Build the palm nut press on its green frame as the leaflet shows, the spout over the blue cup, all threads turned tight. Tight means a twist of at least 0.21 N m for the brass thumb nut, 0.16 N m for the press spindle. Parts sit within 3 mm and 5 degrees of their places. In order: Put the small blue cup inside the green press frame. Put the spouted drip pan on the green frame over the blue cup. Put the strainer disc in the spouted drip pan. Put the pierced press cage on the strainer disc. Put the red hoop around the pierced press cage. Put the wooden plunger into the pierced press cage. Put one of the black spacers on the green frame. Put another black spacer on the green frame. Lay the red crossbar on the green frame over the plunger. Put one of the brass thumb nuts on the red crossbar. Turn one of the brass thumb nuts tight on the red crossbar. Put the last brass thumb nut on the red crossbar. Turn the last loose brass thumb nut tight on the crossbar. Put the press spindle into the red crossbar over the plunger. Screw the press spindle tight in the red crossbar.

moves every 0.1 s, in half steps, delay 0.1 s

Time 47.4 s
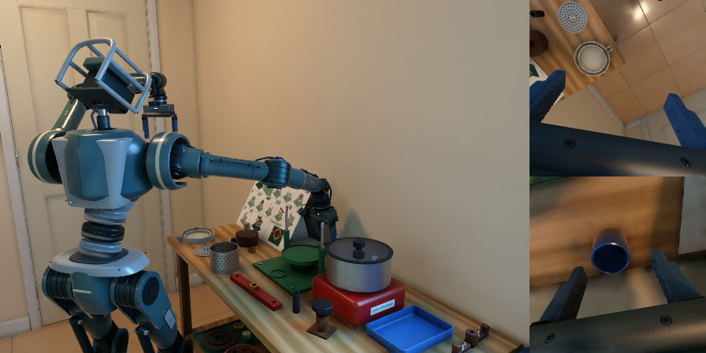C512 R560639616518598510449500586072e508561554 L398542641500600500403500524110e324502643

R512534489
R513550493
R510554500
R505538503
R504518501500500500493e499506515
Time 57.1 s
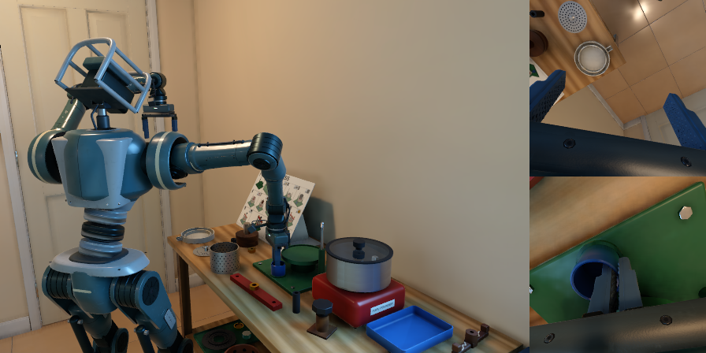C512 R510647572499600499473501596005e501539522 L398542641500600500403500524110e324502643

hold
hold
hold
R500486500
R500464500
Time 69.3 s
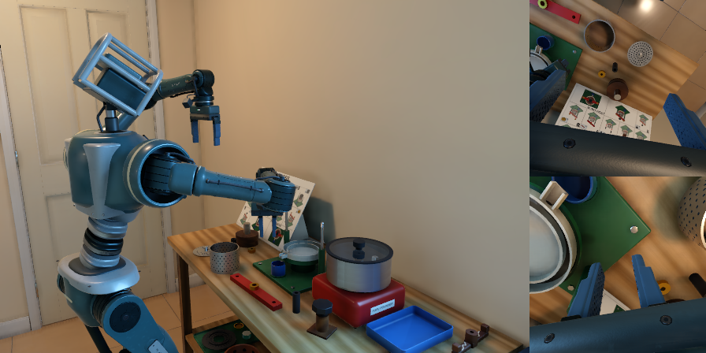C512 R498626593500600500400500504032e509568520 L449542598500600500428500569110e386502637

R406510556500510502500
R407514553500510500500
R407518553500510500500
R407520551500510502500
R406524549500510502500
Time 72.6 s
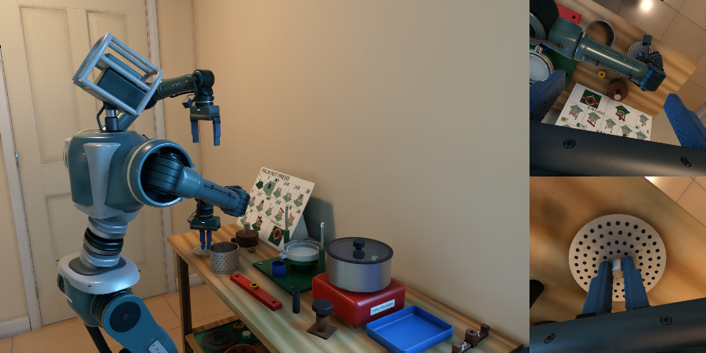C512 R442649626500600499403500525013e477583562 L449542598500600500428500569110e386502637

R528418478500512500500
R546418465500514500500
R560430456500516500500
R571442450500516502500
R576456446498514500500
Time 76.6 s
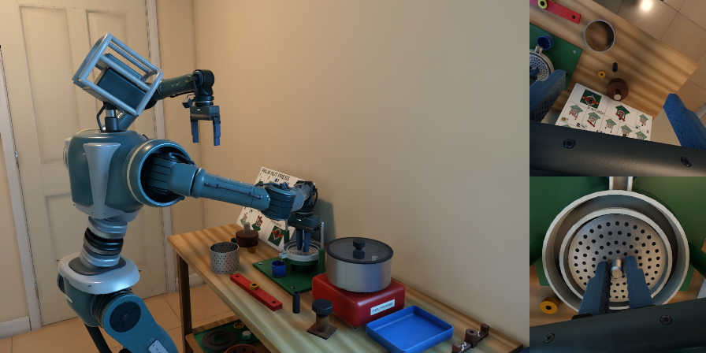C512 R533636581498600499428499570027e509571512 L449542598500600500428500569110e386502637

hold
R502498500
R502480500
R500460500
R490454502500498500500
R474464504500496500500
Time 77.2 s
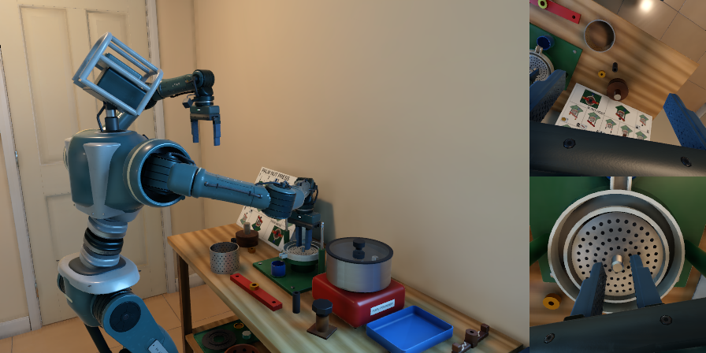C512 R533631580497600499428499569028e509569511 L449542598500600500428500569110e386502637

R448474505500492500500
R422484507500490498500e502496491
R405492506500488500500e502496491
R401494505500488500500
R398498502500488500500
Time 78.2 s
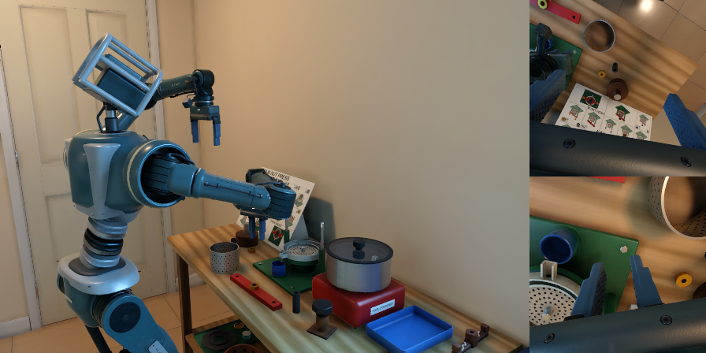C512 R488626583499600499416500554028e509572513 L449542598500600500428500569110e386502637

R425514496500492502500
R451516499500496502500
R475512499
R492506500500498500500
hold
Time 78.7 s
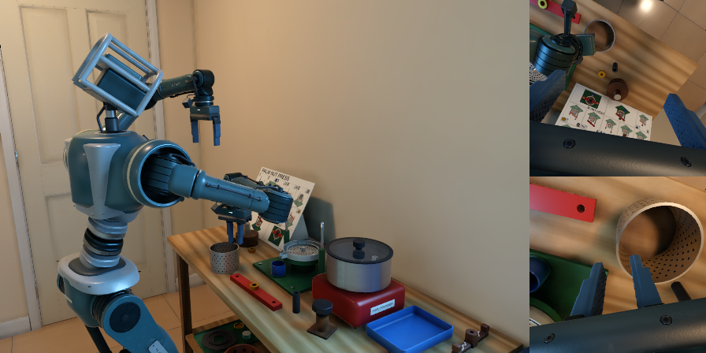C512 R474629582499600499413500549028e507575516 L449542598500600500428500569110e386502637

hold
R503520503
R505540505
R503548503
R502544502e496510499
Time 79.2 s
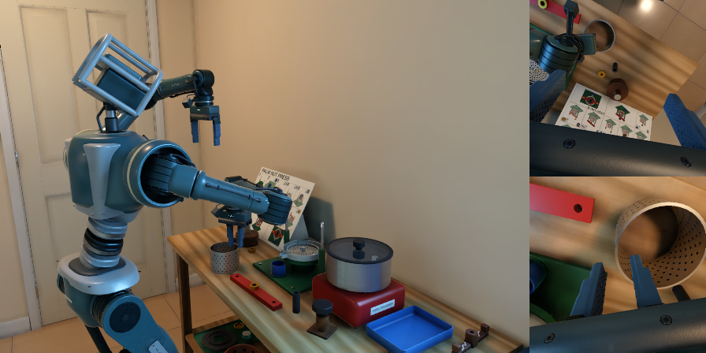C512 R475635582499600498412500548028e506578516 L449542598500600500428500569110e386502637

R500530500
R500516500500500500472
R500506500
R500502500
hold
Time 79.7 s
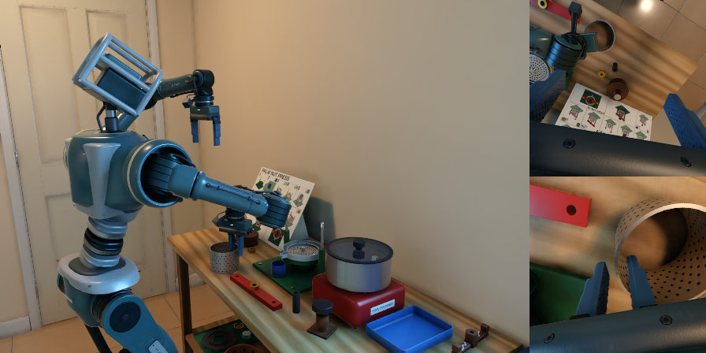C512 R475640583499600498412500548013e506579516 L449542598500600500428500569110e386502637

hold
hold
R500500500
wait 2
R504474499
R513448495
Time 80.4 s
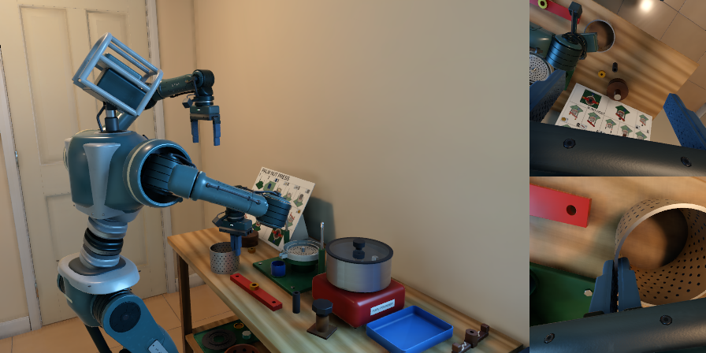C512 R475640582499600498412500548004e506578516 L449542598500600500428500569110e386502637

R537428490
R560422485
R582426482
R592436482
R599448484
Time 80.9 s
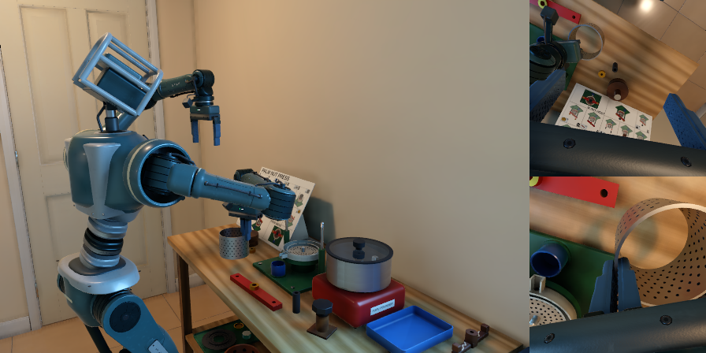C512 R489622579499600498412500548004e510568507 L449542598500600500428500569110e386502637

R603456486
R606464487
R608470489
R608474491
R609480492e503482505
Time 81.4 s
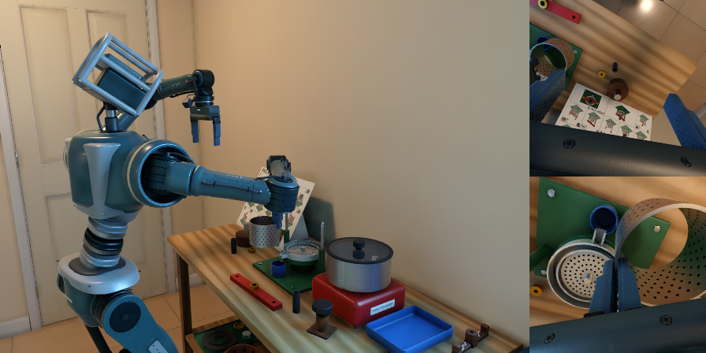C512 R517612575498600499412499548004e511562502 L449542598500600500428500569110e386502637

R608486497e503482516
R606492499
R586504500500500498500
R560512501
R529510502
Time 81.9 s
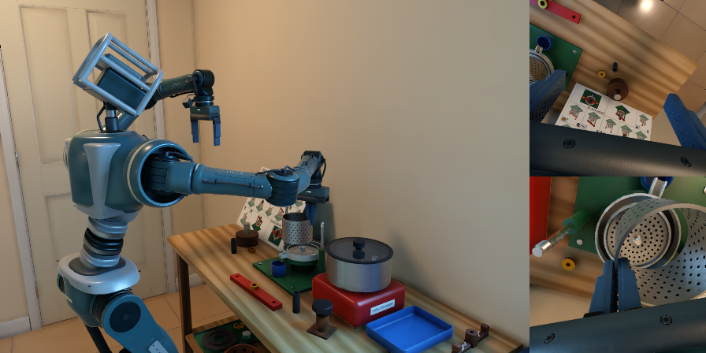C512 R542610574498600499412499548004e511560508 L449542598500600500428500569110e386502637

hold
R500500500
hold
R500502500
R498520500
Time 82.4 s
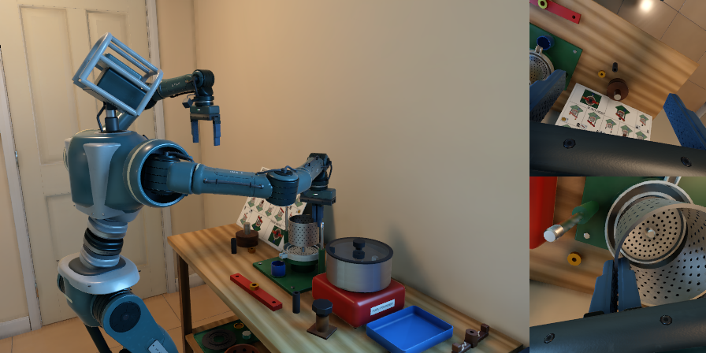C512 R545611574499600499412499548004e511560508 L449542598500600500428500569110e386502637

R496538499502500502500
R496536499
R498520500
R498512500
R498510500
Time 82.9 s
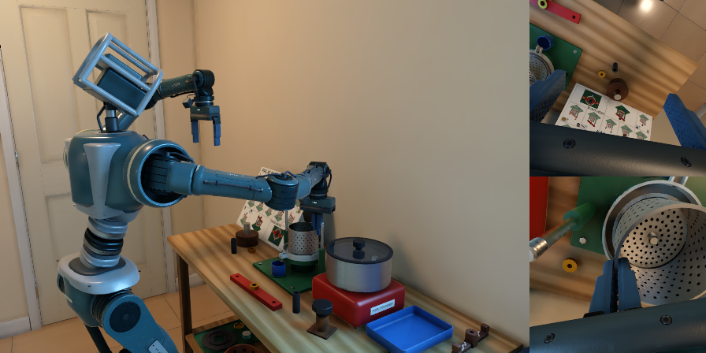C512 R544619574499600500412499548004e511564508 L449542598500600500428500569110e386502637

R500514502
R500514502
hold
R498502500
hold
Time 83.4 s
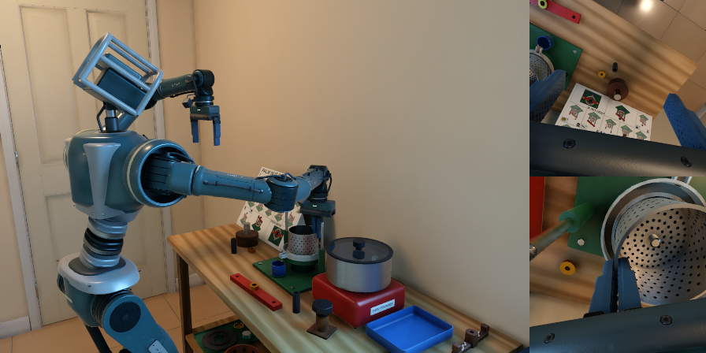C512 R544621574499600500412499548004e511565508 L449542598500600500428500569110e386502637

hold
R498504500500500500514
hold
R500502500
hold
R502484500
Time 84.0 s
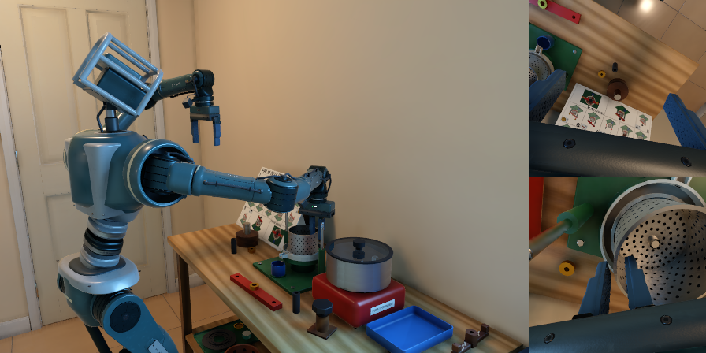C512 R544622574499600500412499548018e511565508 L449542598500600500428500569110e386502637

R502458500
R501428494500502500500
R496408482500504500500e506460482
R493406461500506500500
R488420435500506500500
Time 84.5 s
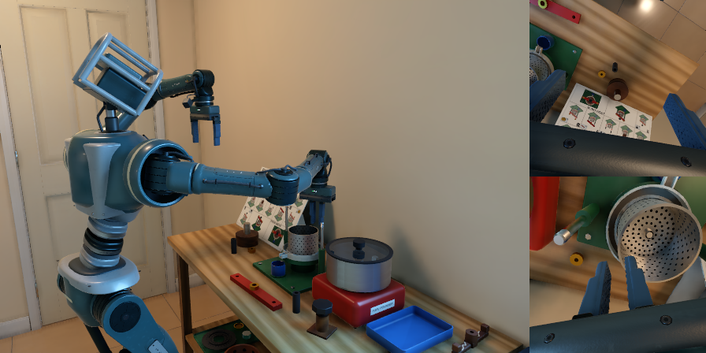C512 R543603570499600500414499550018e512557504 L449542598500600500428500569110e386502637

R485446413500506500500
R482472398498506500500
R482494389498506500500
R484508389500506500500
R486520390500506500510
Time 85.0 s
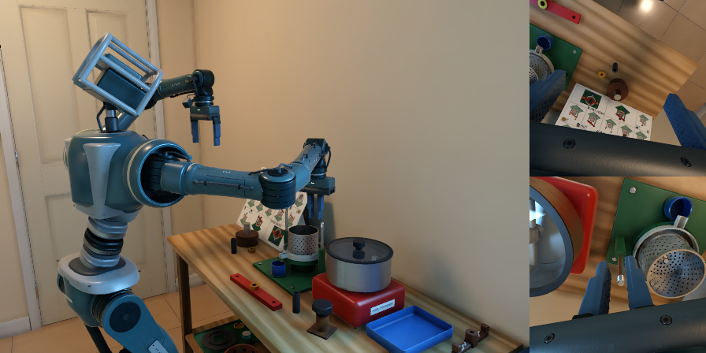C512 R539597544500600500417500555018e507554478 L449542598500600500428500569110e386502637

R488528390500506502500
R493532393498504502500
R495536395498504500500
R495540395500506500500
R500542396500506500500
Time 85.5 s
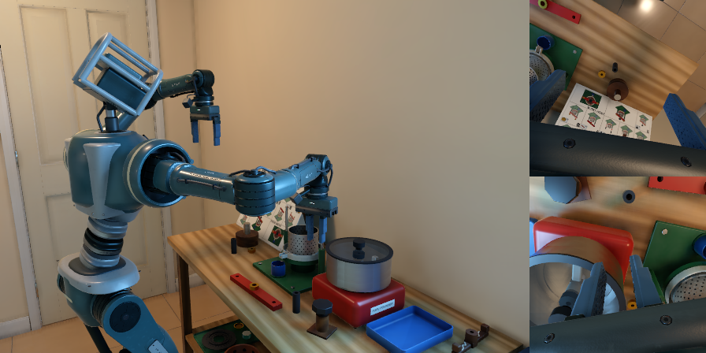C512 R536605515500600500419500559028e493550455 L449542598500600500428500569110e386502637

R502544397500506502500
R506546398500506502500e454482457
R510546397498506500500e457488464
R513546399500504500500
R517550400500506500500
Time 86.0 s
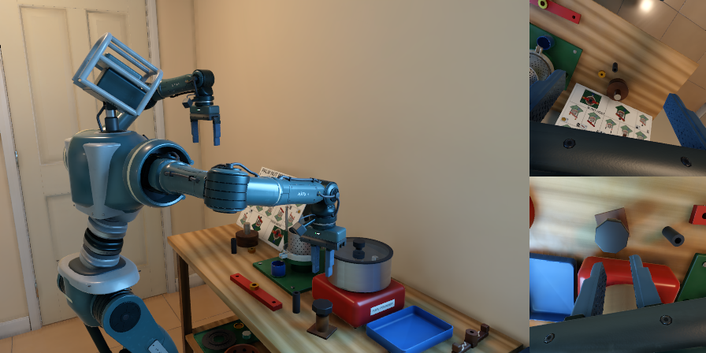C512 R538617488499600501423499563028e481545444 L449542598500600500428500569110e386502637

R523552401
R528552406498506500500
R533552407498506500500
R540558413500506500500
R546564422500506500500
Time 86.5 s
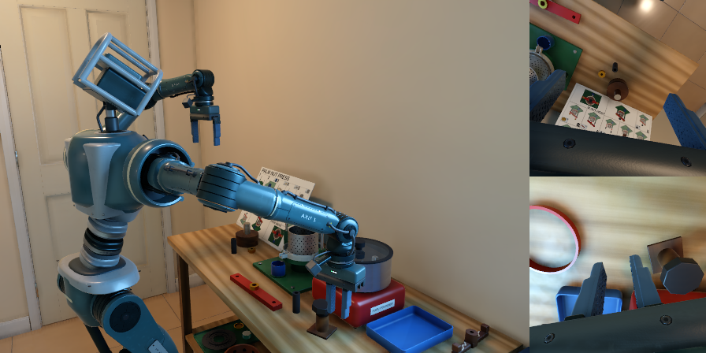C512 R546632462499600501426499568028e482545445 L449542598500600500428500569110e386502637

R542564440
R531562465500502498500
R517546484500502498500
R507522494
hold
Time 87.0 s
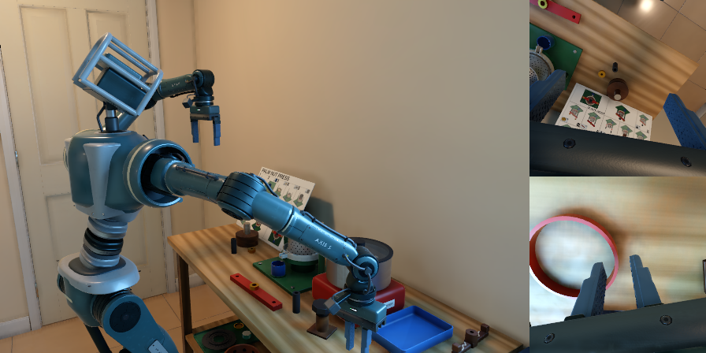C512 R553644453500600501428500570028e490551452 L449542598500600500428500569110e386502637

hold
hold
hold
R498502502
hold
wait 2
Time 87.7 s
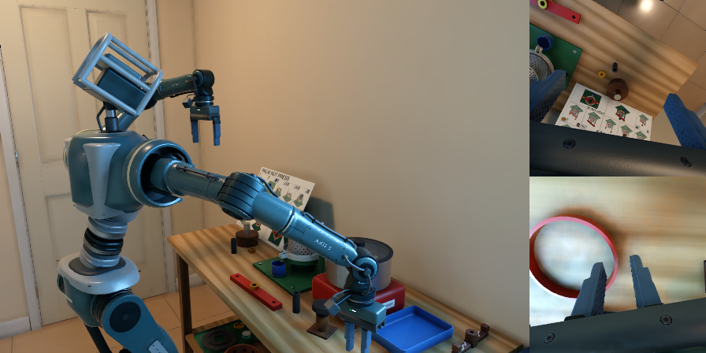C512 R553645453500600501428500570028e490551451 L449542598500600500428500569110e386502637

R501516496
R500532492
R499532496
R500522498
R498514500
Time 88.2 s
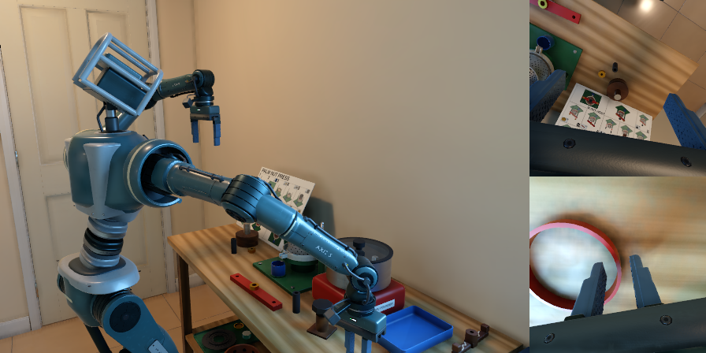C512 R553650452500600501428500570028e492553454 L449542598500600500428500569110e386502637

R500510500500500500472
R500506500
R500504500
hold
hold
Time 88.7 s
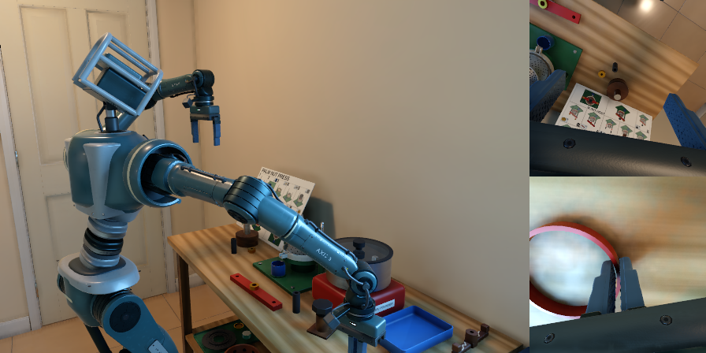C512 R553652452501600501428500570005e492554455 L449542598500600500428500569110e386502637

hold
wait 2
R497478503
R489454506
R469440515
R445438530e441462447
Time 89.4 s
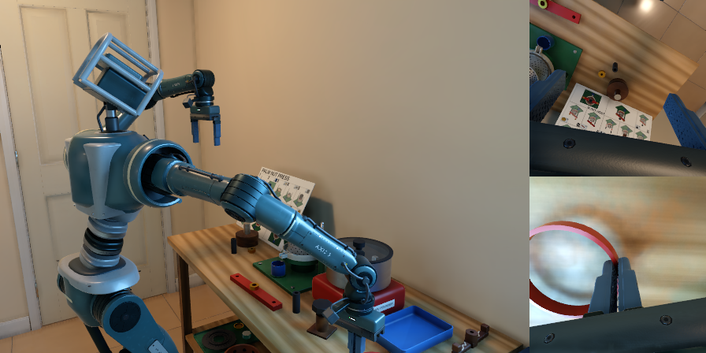C512 R551646453500600501428500570004e487549449 L449542598500600500428500569110e386502637

R432440546
R428448555500500500500
R425454561
R427458567
R430462573
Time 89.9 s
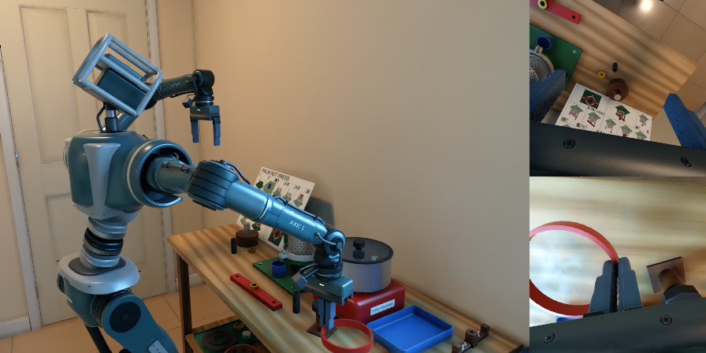C512 R533632467500600500428500570004e473540440 L449542598500600500428500569110e386502637

R436464580
R441466585e491496496
R448468587e502504500
R454468590e516510507
R459470593
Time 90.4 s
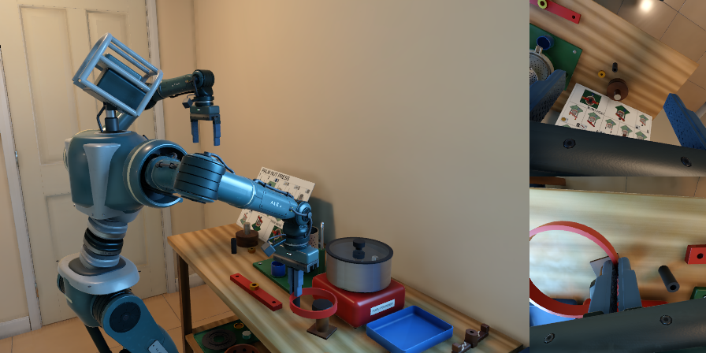C512 R517623489500600500428500570004e472538439 L449542598500600500428500569110e386502637

R464472598
R470474599
R477474601502500500500
R482476602
R488478605
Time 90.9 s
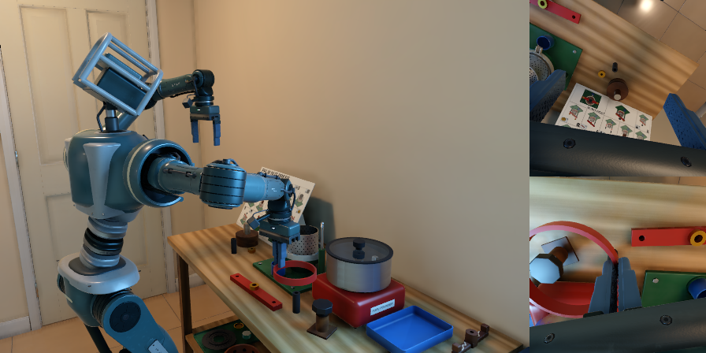C512 R509616515499600500428500570004e486546448 L449542598500600500428500569110e386502637

R495480606
R500480604
R504482603
R509482605
R513484606e548526606
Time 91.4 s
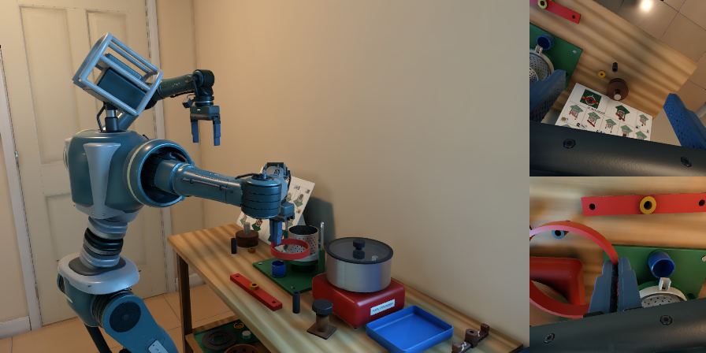C512 R509611543499600500428499569004e504557472 L449542598500600500428500569110e386502637

R517486605e539516604
R523488604
R527490603
R531492602
R534494597
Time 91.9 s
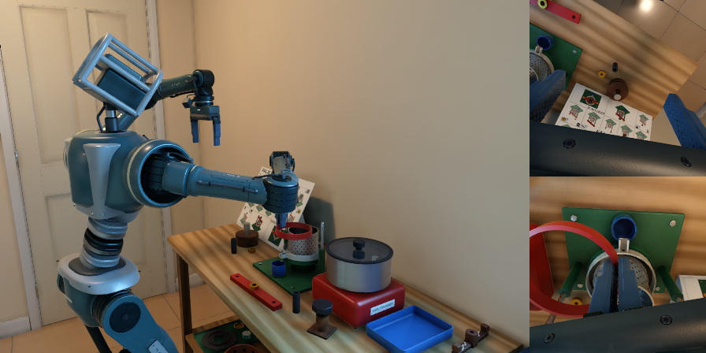C512 R515607571498600500428499569004e511561500 L449542598500600500428500569110e386502637

R537498592
R533504575
R526508552
R514508526
hold
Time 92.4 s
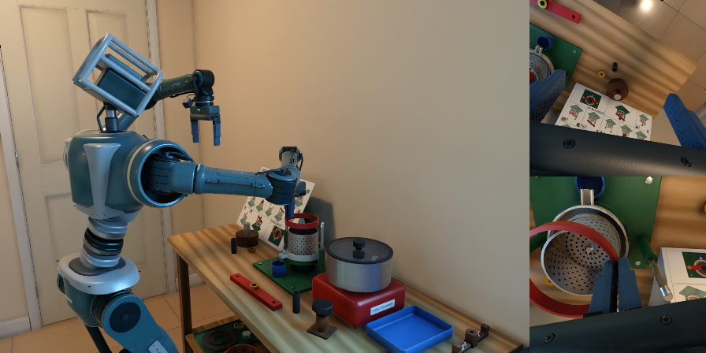C512 R523608590499600500428499569004e510562518 L449542598500600500428500569110e386502637

R502500500500502500500
hold
hold
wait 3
R500498498
hold
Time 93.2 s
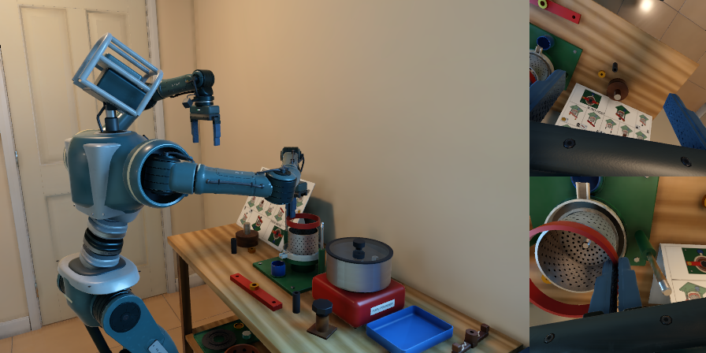C512 R523608590499600500428499570004e510562518 L449542598500600500428500569110e386502637

hold
hold
R500516500
R500530500498500498500
R500528500
R500516500500500498500
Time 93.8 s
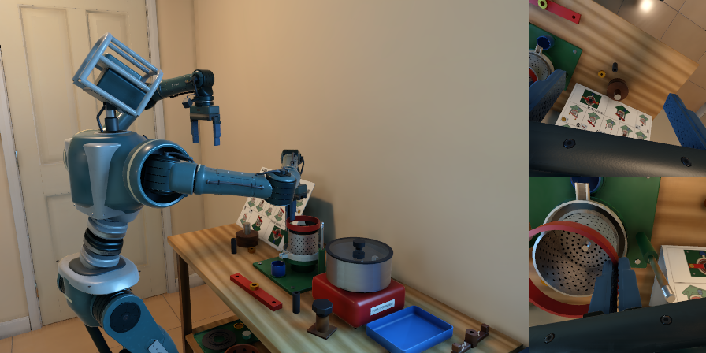C512 R523612590499600499428500570004e510564518 L449542598500600500428500569110e386502637

R500514500e501496496
R500514500e500500500
R502514500e500502498
R500514500e498508498
Re500502498
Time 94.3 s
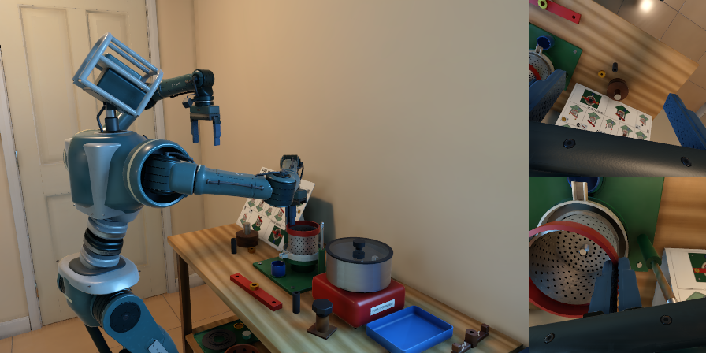C512 R523616590500600499428500570004e510565517 L449542598500600500428500569110e386502637

hold
hold
hold
R500500500500500500514
hold
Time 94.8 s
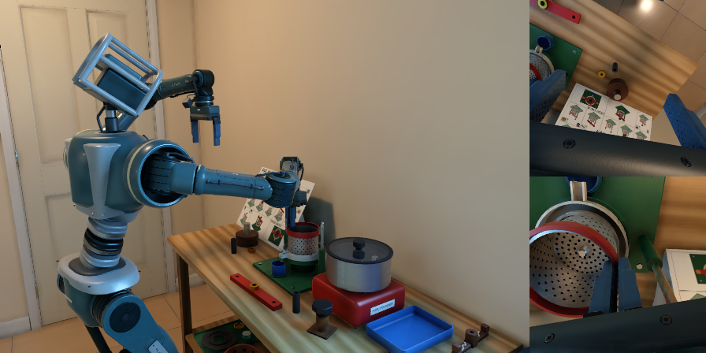C512 R523617590500600499428500570005e510564517 L449542598500600500428500569110e386502637

hold
hold
R500498500
R498484498
R492470502502498500500
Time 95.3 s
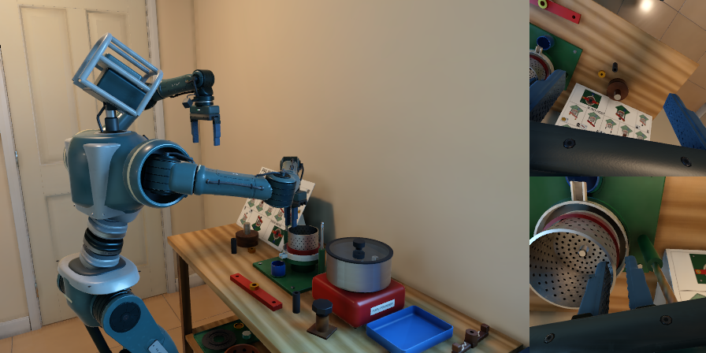C512 R523615590500600499428500570018e510564517 L449542598500600500428500569110e386502637

R472474510503496497500
R448492524503494497500
R428508546505490495500
R422516564507488494534
R419520577509486494500
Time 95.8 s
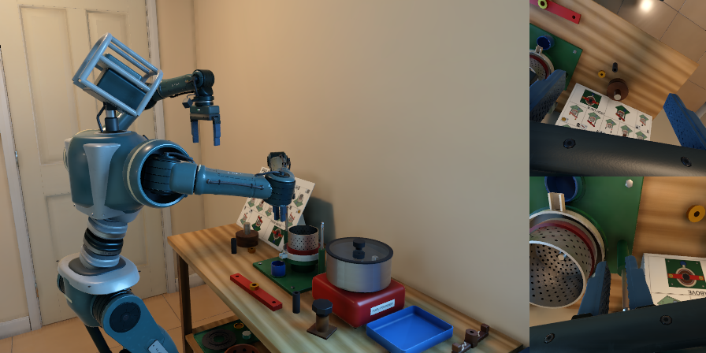C512 R509614599503600504424500565019e509565523 L449542598500600500428500569110e386502637

R426522582509486496500
R429522587509486496500e472508576
R433520588509488494500
R435518594509488494500
R437520596509488496500
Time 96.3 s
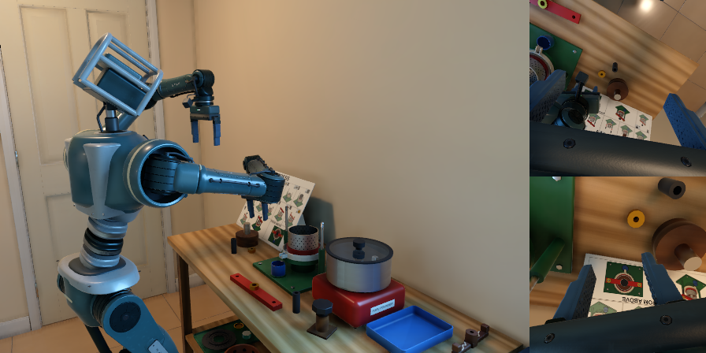C512 R491620622508599511417500555052e500568543 L449542598500600500428500569110e386502637

R443520594509488496500
R448522589507488496500
R461524574
R473524555
R490516527502500500500
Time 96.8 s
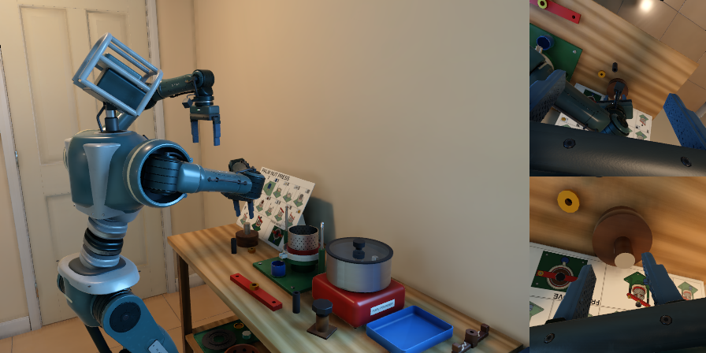C512 R479626644509598516413500549052e485570561 L449542598500600500428500569110e386502637

hold
hold
R500500500
R500504502
R510520506
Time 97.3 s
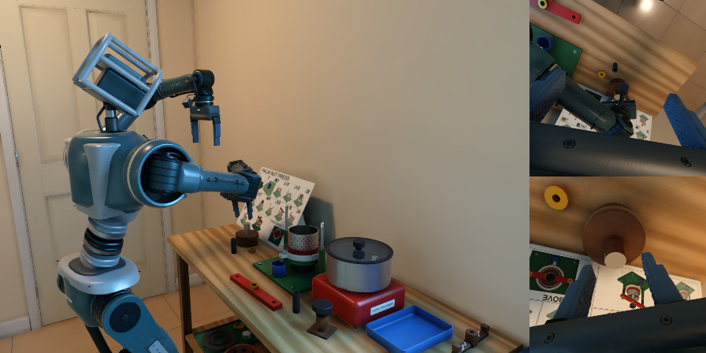C512 R479627645509598517413500549052e484571562 L449542598500600500428500569110e386502637

R517538511
R515552511
R508552510e481514508
R504538507
R503518503500500500460
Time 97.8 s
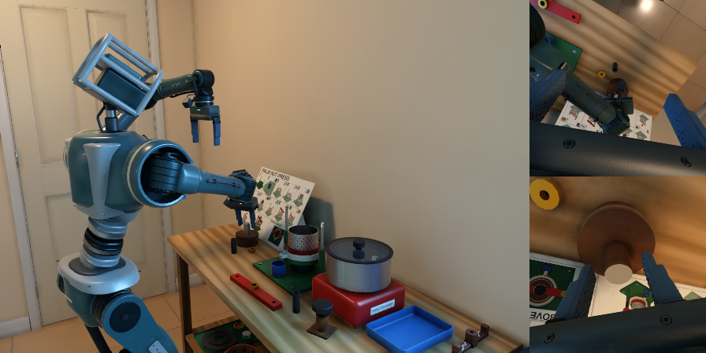C512 R482638647509598517413500549052e480574564 L449542598500600500428500569110e386502637

R500506502500500500460
R500502500500500500460
R500500500500500500460
R500500500500500500465
hold
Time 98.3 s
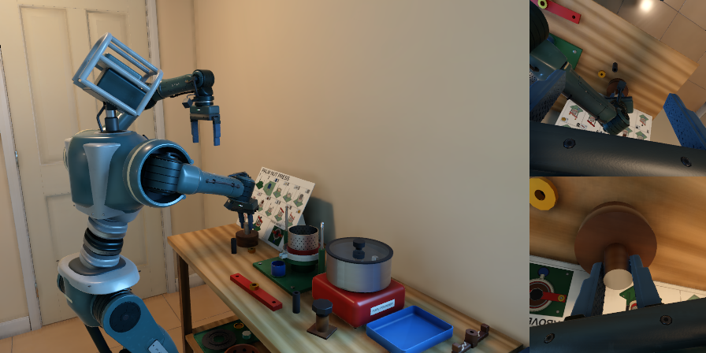C512 R482639647509598517413500549028e479575564 L449542598500600500428500569110e386502637

hold
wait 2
R501482496
R501462487
R505440468502502500500
R508430443502504500500
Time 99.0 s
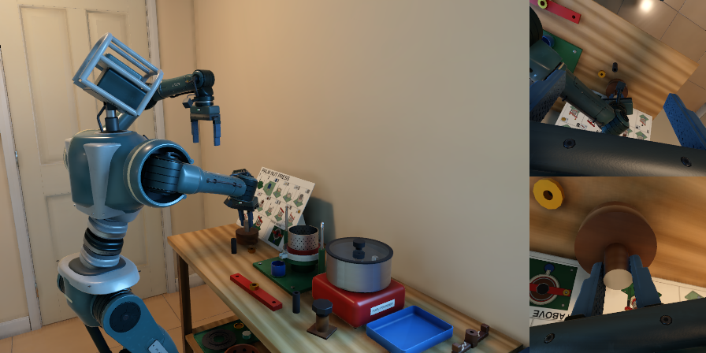C512 R482632644509598517413500549027e485573561 L449542598500600500428500569110e386502637

R512428426500506500500
R517430418500508500500e563476433
R521432418500508500500e558472430
R522436415500508500500e552472429
R528436414500508500500e547476424
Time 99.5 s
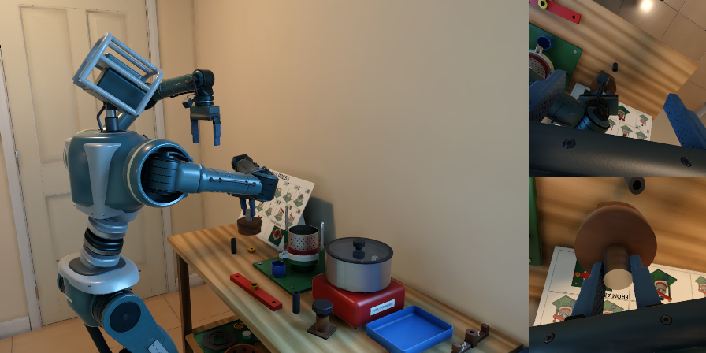C512 R486615624511598517416500554027e501567543 L449542598500600500428500569110e386502637

R532438413498508502500e541476424
R538438414498510500500e536472422
R543442417500510500500
R549444417500508500500
R554448421500508500500
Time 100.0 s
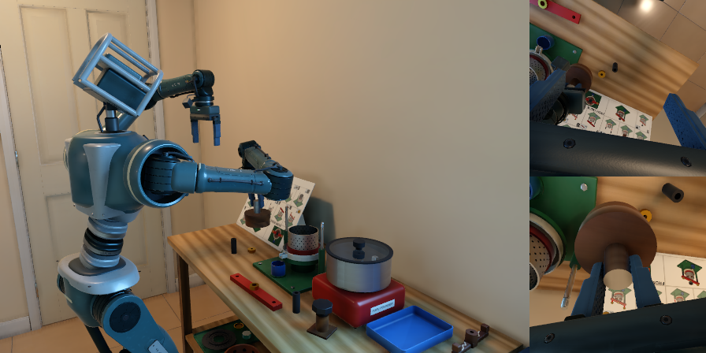C512 R496600601511598516421499561027e510561522 L449542598500600500428500569110e386502637

R563452425500508500500
R573458431500508500500
R583466439498508500500
R589476450498508500500e501484449
R597490464500508500500e500484463
